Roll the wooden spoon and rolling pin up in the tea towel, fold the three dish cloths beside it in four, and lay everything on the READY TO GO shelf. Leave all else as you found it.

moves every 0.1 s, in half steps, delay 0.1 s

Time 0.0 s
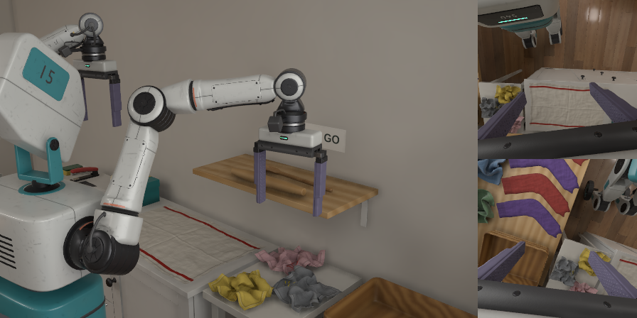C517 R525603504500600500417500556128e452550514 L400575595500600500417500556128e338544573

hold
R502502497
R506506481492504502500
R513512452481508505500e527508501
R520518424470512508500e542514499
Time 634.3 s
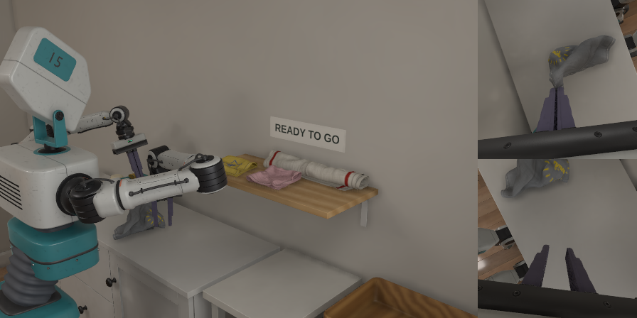C517 R434672637494596529598501518034e479601554 L403656708526596493418518446002e312609712

R499510518511484497500 L536430472501498489500
R499510518510484499500 L535432471501498489500e524466495
R500510516510484499500 L533436475501498489500
R501508514510486499500 L529446477501498489500
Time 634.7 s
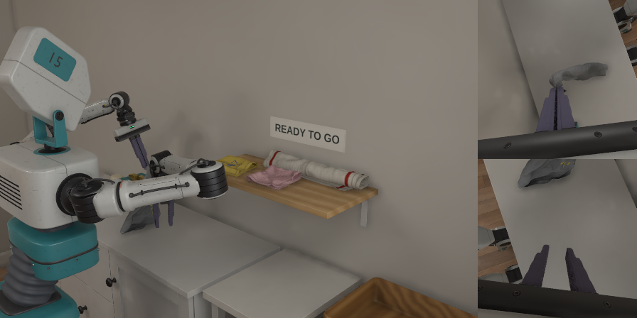C517 R433674640491593536595498530034e479604553 L410640702533594495420525445002e318603711

R500506512507490500500 L523460483
R500504509505494499500 L516472488500500496500
R500502504 L508484493
hold
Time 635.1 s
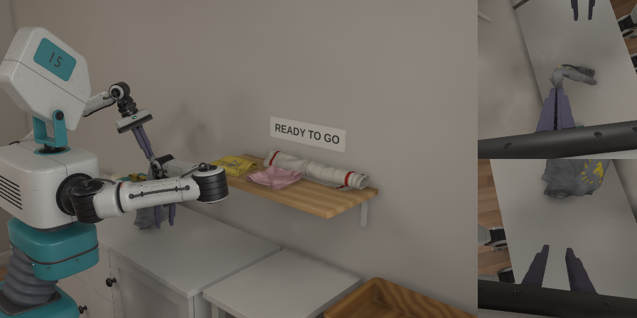C517 R434675643489591540593495537034e480606552 L415631698538592496422529445002e322599710

hold
hold
hold
hold
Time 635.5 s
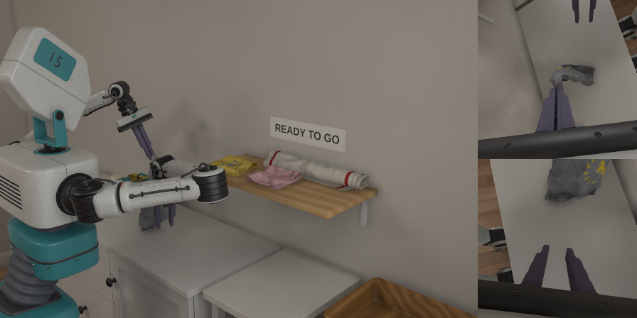C517 R433675643489591540593495537034e480606552 L416630698538592496422530445002e322599710

hold
hold
hold
hold
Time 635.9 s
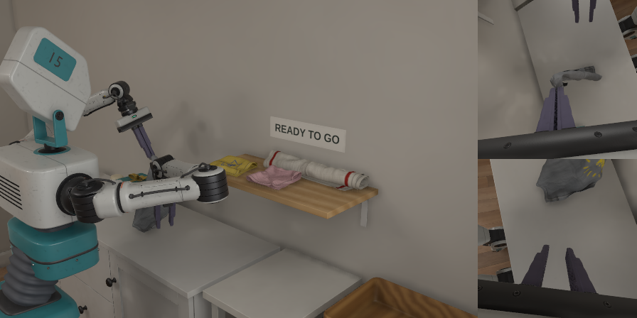C517 R433675643489591540593495537034e480606552 L416630698538592496422530445002e322599710

hold
hold
hold
hold
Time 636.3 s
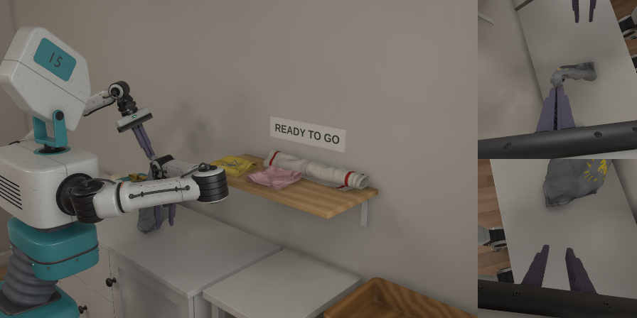C517 R433675643489591540593495537034e480606552 L416630698538592496422530445002e322599710

hold
hold
hold
hold
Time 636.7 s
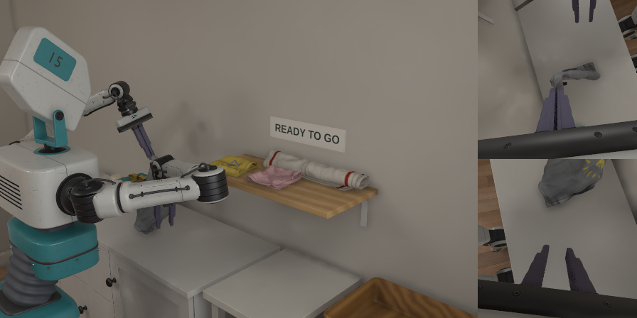C517 R433675643489591540593495537034e480606552 L416630698538592496422530445002e322599710

hold
hold
hold
hold
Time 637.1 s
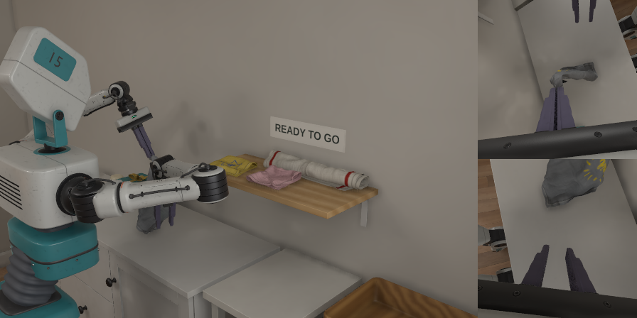C517 R433675643489591540593495537034e480606552 L416630698538592496422530445002e322599710

hold
hold
hold
hold
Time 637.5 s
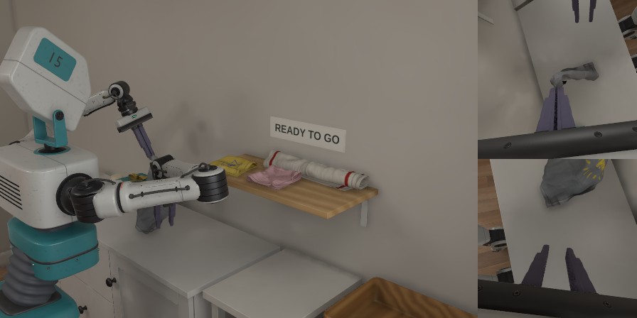C517 R433675643489591540593495537034e480606552 L416630698538592496422530445002e322599710

hold
hold
hold
hold
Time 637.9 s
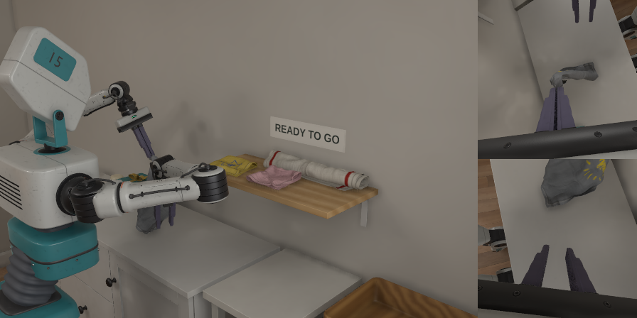C517 R433675643489591540593495537034e480606552 L416630698538592496422530445002e322599710

hold
hold
hold
hold
